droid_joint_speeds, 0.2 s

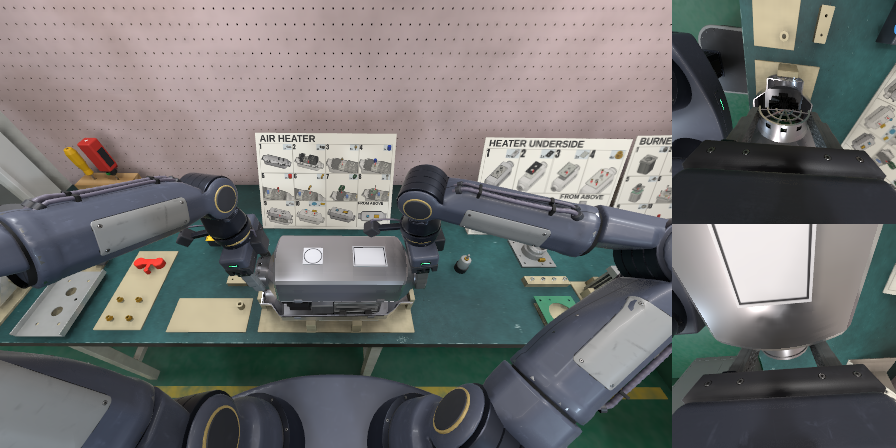R joints 39 41 86 114 -57 97 -25, 360 -176 178, 0 -18 -98, 100 1 0, 69. L joints 6 6 19 117 -14 60 112, 356 162 177, 1 -17 -99, 100 2 1, 72. Torso joints 516. Base. Head 0 49. Camera 50 0 677, 66 0 -75, 0 -100 0

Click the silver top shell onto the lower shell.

[-0.07, 0.13, -0.19, 0.13, -0.14, -0.16, 0.09, 0.45, 0.05, 0.13, -0.07, 0.14, -0.09, -0.28, -0.02, 0.43, 0.000, 0.000, 0.000, 0.00, 0.00, 0.00]
